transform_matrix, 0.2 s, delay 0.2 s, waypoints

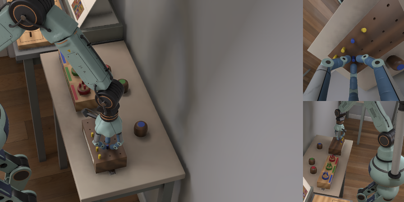R 382 -261 86, -1 1 -100, 96 27 -1, 16, tips 0 -16 146, 14 8 146, -13 8 146. Base. Camera 84 -1274 1427, 28 63 -72, 94 -33 7
matrix: -0.271 0.962 -0.010 0.382 0.962 0.271 0.008 -0.261 0.011 -0.007 -1.000 0.086; gripper: 0.016; thumb: 0.000 -0.016 0.146; index: 0.014 0.008 0.146; middle: -0.013 0.008 0.146
base: 0.000 0.000 0.000

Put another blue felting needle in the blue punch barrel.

matrix: -0.270 0.963 -0.010 0.383 0.963 0.270 0.006 -0.260 0.009 -0.008 -1.000 0.079; gripper: 0.015; thumb: 0.000 -0.014 0.146; index: 0.013 0.007 0.146
